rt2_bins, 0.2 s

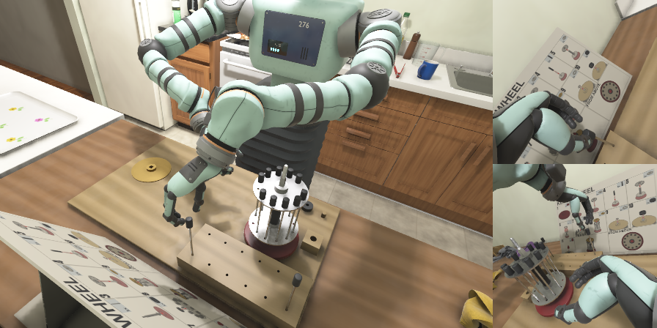R 474 42 144, -15 88 -45, 98 8 -18, 40, tips 13 13 105, 18 66 105, 3 66 105. L 677 67 175, 0 0 -100, -94 34 0, 22, tips 13 -22 105, 18 -56 106, 3 -57 105. Base. Camera 914 287 541, -71 -34 -62, -48 87 7

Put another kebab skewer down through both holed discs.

0 128 128 128 128 128 128 127 128 128 128 128 128 128 128 128 128 127 128 122 128 128 128 223 128 124 128 128 132 128 128 131 128 128 128 128
